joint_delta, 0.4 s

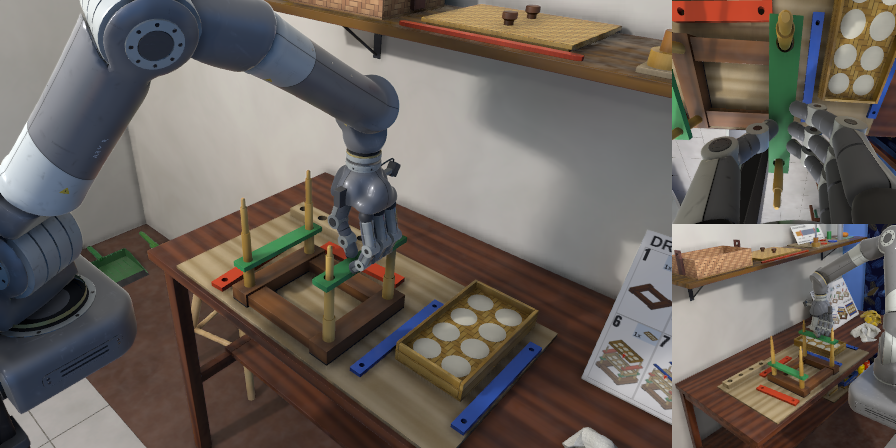R joints 66 33 53 105 -49 67 73, 532 -221 213, 0 0 -100, -3 -100 0, 12, tips 0 -20 176, 30 16 178, 0 16 178, -30 15 179. Torso joints 752. Camera -133 -742 786, 64 56 -52, 66 -75 2

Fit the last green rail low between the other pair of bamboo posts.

R495506493504498488508488t500518493i500491497m500492497r500491496
